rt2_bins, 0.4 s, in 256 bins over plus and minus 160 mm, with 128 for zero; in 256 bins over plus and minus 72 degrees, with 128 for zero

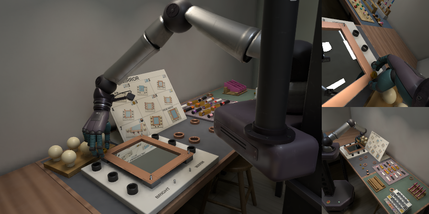R 340 484 63, 0 0 -100, -89 46 0, 41, tips 15 19 124, 24 74 125, 6 74 125, -10 40 66, -22 39 60. Base. Camera -401 446 436, 93 -22 -31, -25 -97 -6

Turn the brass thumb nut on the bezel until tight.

0 108 126 128 128 128 128 148 128 128 128 128 128 128 128 128 128 128 128 128 128 128 128 128 128 128
